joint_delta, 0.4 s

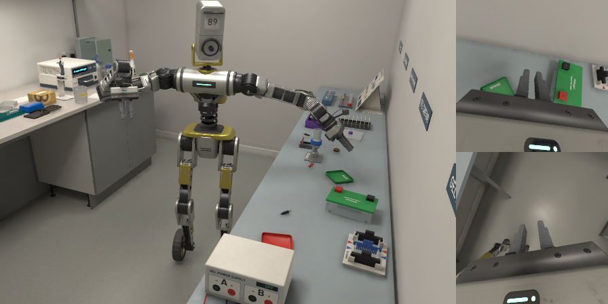R joints 71 56 -41 109 -99 100 18, 475 -254 314, 39 20 -90, 45 -89 0, 24. L joints -32 73 40 97 -149 82 71, 347 697 208, 19 71 -67, 96 -26 0, 12. Torso joints 468. Base. Camera 1887 376 833, -90 -12 -41, -15 99 3

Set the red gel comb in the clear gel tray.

R500499499498499500499500 L500502498499501499501500 B377500500
